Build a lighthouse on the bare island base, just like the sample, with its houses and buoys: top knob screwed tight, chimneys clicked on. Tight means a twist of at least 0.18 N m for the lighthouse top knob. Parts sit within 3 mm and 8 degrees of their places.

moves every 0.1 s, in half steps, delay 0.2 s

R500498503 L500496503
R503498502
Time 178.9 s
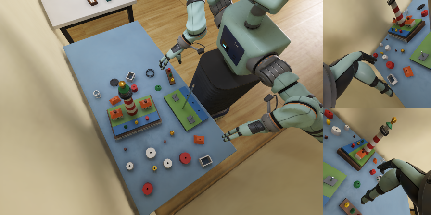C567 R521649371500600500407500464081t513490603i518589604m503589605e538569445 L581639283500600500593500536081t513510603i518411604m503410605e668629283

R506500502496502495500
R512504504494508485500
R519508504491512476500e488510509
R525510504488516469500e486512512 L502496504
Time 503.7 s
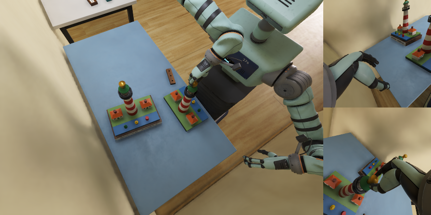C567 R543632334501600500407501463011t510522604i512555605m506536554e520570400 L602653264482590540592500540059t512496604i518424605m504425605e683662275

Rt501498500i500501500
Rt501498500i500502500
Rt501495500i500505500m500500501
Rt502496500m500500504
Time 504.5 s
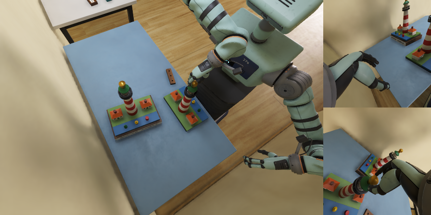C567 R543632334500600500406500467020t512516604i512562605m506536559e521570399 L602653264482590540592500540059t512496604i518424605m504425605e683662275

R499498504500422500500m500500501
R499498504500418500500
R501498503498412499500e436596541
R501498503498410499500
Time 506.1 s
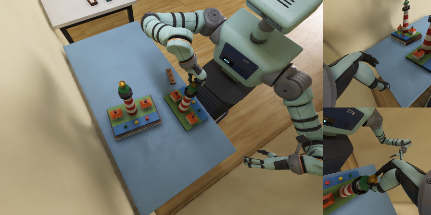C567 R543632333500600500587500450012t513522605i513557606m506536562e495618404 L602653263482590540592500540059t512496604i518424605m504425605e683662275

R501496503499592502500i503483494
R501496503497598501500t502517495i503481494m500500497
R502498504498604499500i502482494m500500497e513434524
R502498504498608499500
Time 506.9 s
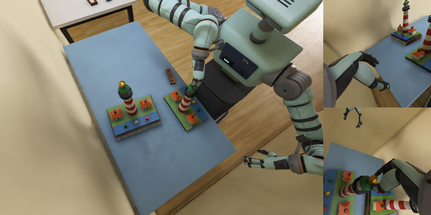C567 R543633334500600501476501403011t511523604i514555605m506536556e500595413 L602653264482590540592500540059t512496604i518424605m504425605e683662275

R502496501499596502500
R502496501498582503500t503512497i501489497m500500499e572436452
R502496501498548503500t501503500i500497500m500499501
R502496501499518502500t500499500i500501500
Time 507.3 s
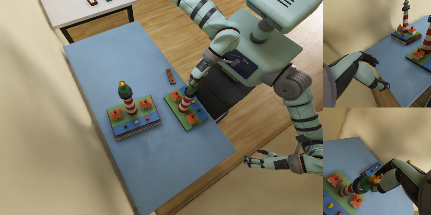C567 R543633334501600500411501454011t511522604i513555605m506537553e519571400 L602653264483590540592500540059t512496604i518424605m504425605e683662275

Rt501499500i501501500
Rt501498500i500501500
R501498503t501498500i500502500
Rt502495500i500505500m500500502
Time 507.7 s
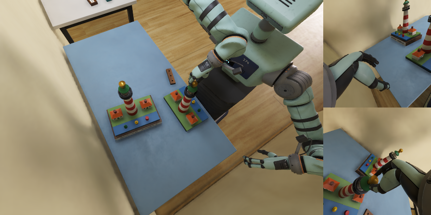C567 R543632334500600500406500467014t510520604i513557605m506536554e521570399 L602653264482590540592500540059t512496604i518424605m504425605e683662275

Rt502496500m500500505
Ri500503500m500500505
R501498503500490500500i499502500m499500505
R501498503500460500500
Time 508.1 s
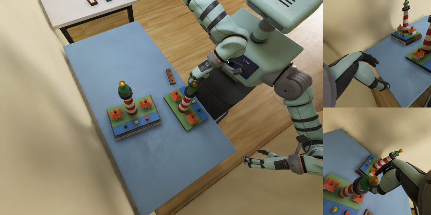C567 R543633334500600500406500467020t512516604i513561606m506536558e521569399 L602653264482590540592500540059t512496604i518424605m504425605e683662275

R499498504500432500500
R497498505500420500500m500501501
R499498504500418500500
R501498503500414500500
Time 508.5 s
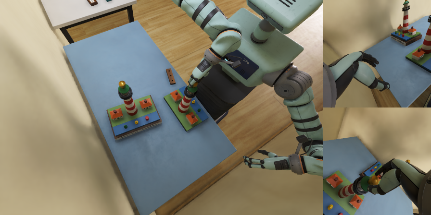C567 R543633334499600500429500430021t512516604i513563606m505536561e509580405 L602653264482590540592500540059t512496604i518424605m504425605e683662275

R501496503499410497500t501500500
R501498503499408497500e454596531
R501498503498406499500
R499498502498406499500
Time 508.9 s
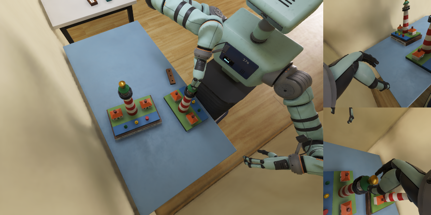C567 R543633334499600500480500402022t512516604i513563606m505537562e500593412 L602653264482590540592500540059t512496604i518424605m504425605e683662275

R499498502501410498500
R501498503501414498500
R502496501498416499500t500503500i500495500
R502498501500418500500t500509500i500490500
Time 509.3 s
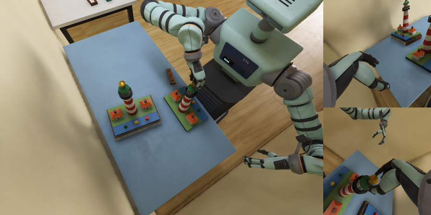C567 R543633334499600500548501412022t513516604i513563606m505537562e495610413 L602653264482590540592500540059t512496604i518424605m504425605e683662275

R501498503500432500500t500511500i501488500
R501498503500464500500t500510500i500493500
R501498503500502500500t500502499i501493498
R499498504500544500500t500509497i502487495m500500498
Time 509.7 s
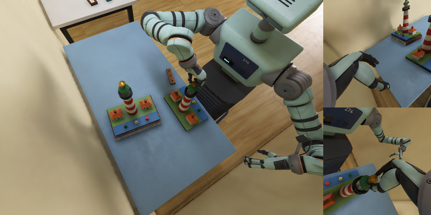C567 R543633333500600500586500449012t513522605i513557606m505537562e495617405 L602653263482590540592500540059t512496604i518424605m504425605e683662275

R499498504500578500500t501516494i503481492m500500497e495478543
R499498504499594502500
R499496504500600500500t503518494i503480493m500500497
R502496504500604500500i503481494
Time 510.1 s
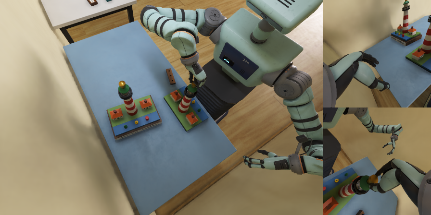C567 R543633333499600500552501415011t512522604i513555605m505537559e494612412 L602653264482590540592500540059t512496604i518424605m504425605e683662275

R502496504497606501500m500500497
R502496504497608501500
R503496502498608499500
R503496502499606502500m500500498
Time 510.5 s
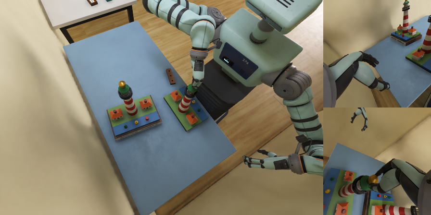C567 R543633334500600501486501401011t512522604i513555605m505537557e498599414 L602653264482590540592500540059t512496604i518424605m504425605e683662275

R502496501499602502500
R502496501499596502500e578420444
R502496501499582502500t503512497i502488496m500500499
R502496501499548502500t501503499i500497499m500500501
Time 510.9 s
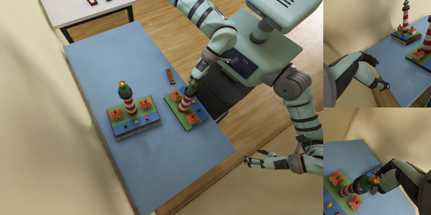C567 R543633334501600500420501440011t511522604i513554605m505537555e511578405 L602653264483590540592500540059t512496604i518424605m504425605e683662275

R502496501499518502500t501500500i500501500m500500501
Rt501499500i500501500
Rt501498500i500502500
Rt501498500i500502500
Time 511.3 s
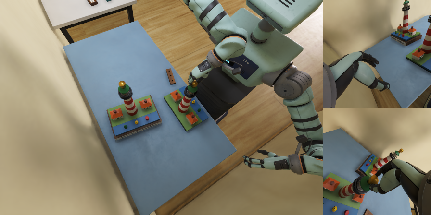C567 R543633334500600500406500467013t509521604i512556605m505537555e521569399 L602653264482590540592500540059t512496604i518424605m504425605e683662275

Rt502495500i500506500m500500502
Rm500499504
Rt502498501m500500505
R501498503500476500500m500500504
R501498503500444500500m500500503
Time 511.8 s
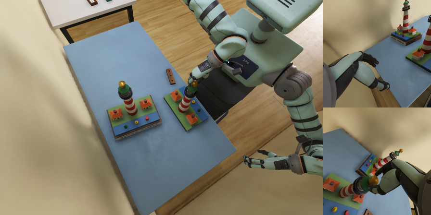C567 R543633334500600500406500467020t511516604i512561606m505537557e521569399 L602653264482590540592500540059t512496604i518424605m504425605e683662275

R499498504500426500500m500500502
R498498506500418500500e424586540
R499498504498414499500
R499498502498412499500
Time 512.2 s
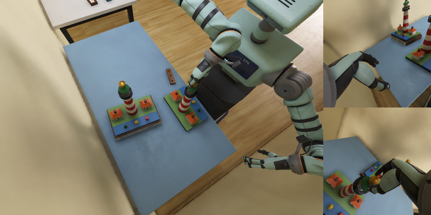C567 R543633333500600500423500436021t512516605i512563606m505536561e512577404 L602653264482590540592500540059t512496604i518424605m504425605e683662275

R501498503500408500500
R501498503500406500500
R499496502499408497500
R499498502499410497500
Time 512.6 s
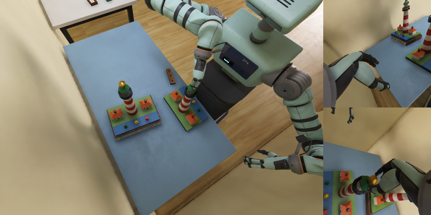C567 R543633334499600500480500402021t512516605i512563606m505537562e499596413 L602653264482590540592500540059t512496604i518424605m504425605e683662275

R501498503501412498500
R502498501500414500500t500502500i500498500
R502498501498418499500t500508500i500492500
R501498503500420500500t500512500i500487500
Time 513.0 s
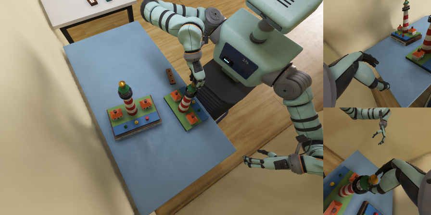C567 R543633334499600500547501412021t512516605i512563606m505537562e495611413 L602653264482590540592500540059t512496604i518424605m504425605e683662275

R501498503500446500500t501505499i501495499
Rt501509497i502490497m500500498
R502498504500524500500t501516494i503484494m500500497
R501496506500564500500t501519494i503482494
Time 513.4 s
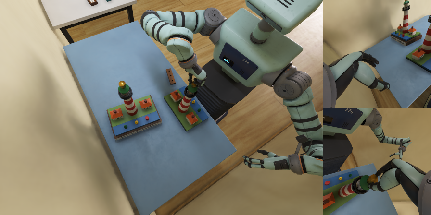C567 R543633334500600500586500449012t513522605i512557606m505537562e495617405 L602653263482590540592500540059t512496604i518424605m504425605e683662275

R501496506500588500500t501519494m500500497e498468545
R502496504500596500500
R501496503500602500500t504519494m500500497
R501496503500606500500
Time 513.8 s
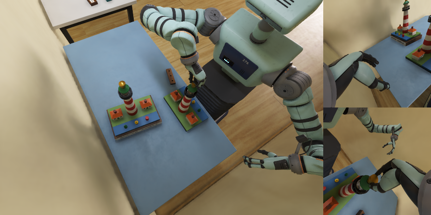C567 R543633334500600500560500420010t511523604i514556605m505537559e494613411 L602653264482590540592500540059t512496604i518424605m504425605e683662275

R503496502499608502500
R503496502499608502500m500500498
R503496502497606501500
R503496499499602502500
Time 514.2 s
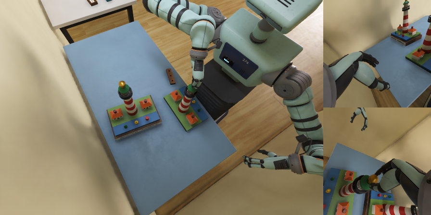C567 R543633334500600501475501403010t510523604i514556605m505537556e501591412 L602653264483590540592500540059t512496604i518424605m504425605e683662275

R503496499499598502500t507519494m500501498
R502496501499594502500t507517495i501485495e581424446
R500496500501566503500t503508498i500493498m500500499
R501496498501530503500t499500500i501500500m500499501
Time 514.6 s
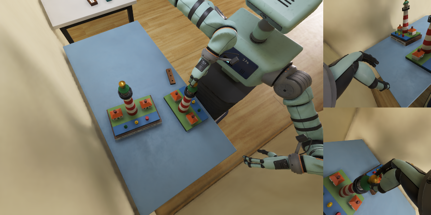C567 R543633334501600500420501440010t510523604i514555605m505537554e513576404 L602653264483590540592500540059t512496604i518424605m504425605e683662275

Rt500499500i501501500
Rt501499500i501502500
Rt501499500i500502500
Rt501497500i500504500
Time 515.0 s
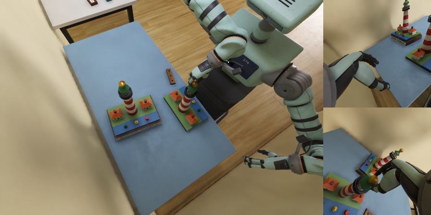C567 R543633334500600500406500467013t508521604i514557605m505537554e521569399 L602653264482590540592500540059t512496604i518424605m504425605e683662275

Rt503495500m500500504
Rt503495500i499503500m500500505
Rt503498500i499502500m500500505
R499498504500482500500m500500505
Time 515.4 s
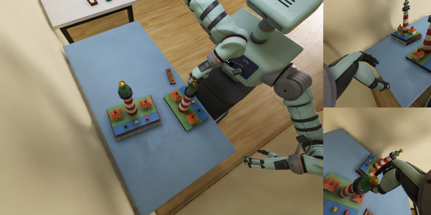C567 R543633333500600500406500467018t510518604i514560605m505536555e521569399 L602653264482590540592500540059t512496604i518424605m504425605e683662275

R501498503500450500500
R499498504500428500500
R498498506498420499500
R499498504498416499500e430590542
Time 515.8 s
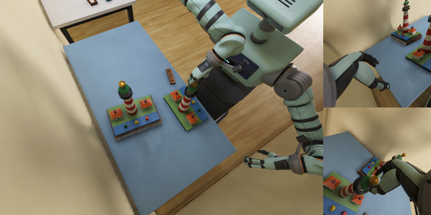C567 R543633333500600500417500444021t512516604i513562605m505536562e513576404 L603653264482590540592500540059t512496604i518424605m504425605e683662275

R501498503500412500500
R501498503500410500500
R501498503498408499500
R499498502499406497500
